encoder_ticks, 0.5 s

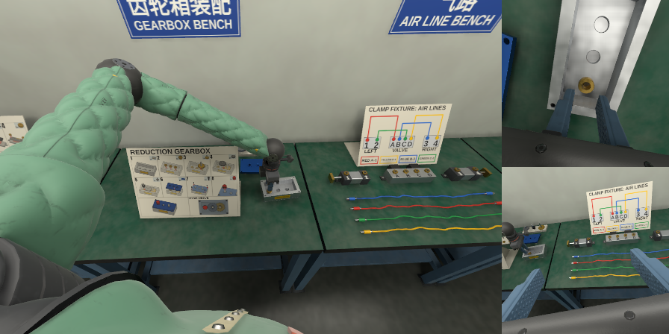R joints -13 47 69 135 -81 92 -9, 420 -583 1372, 77 40 -50, 46 -89 1, 110. L joints 89 33 -121 106 -101 60 12, 679 93 882, 0 0 -100, -91 -42 0, 29. Torso joints 829. Base. Head 16 47. Camera 136 18 1588, 65 19 -73, 28 -96 0
1895,2585,2827,3586,1127,3096,1941,110,3056,2418,674,3260,894,2733,2187,29,829,0,0,2048,2230,2583

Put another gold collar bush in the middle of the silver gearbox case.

1894,2581,2826,3587,1125,3095,1937,110,3100,2454,713,3182,994,2777,2037,29,834,0,0,2048,2229,2583
